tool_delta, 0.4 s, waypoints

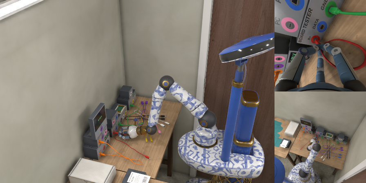R -176 1324 1530, -86 39 32, 36 92 -16, 0, tips 0 -5 147, 5 2 147, -5 4 148. Base. Camera 2189, -2 54 84, 100 4 0

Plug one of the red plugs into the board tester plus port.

R500497502500500500548t500531477i464480465m536478463
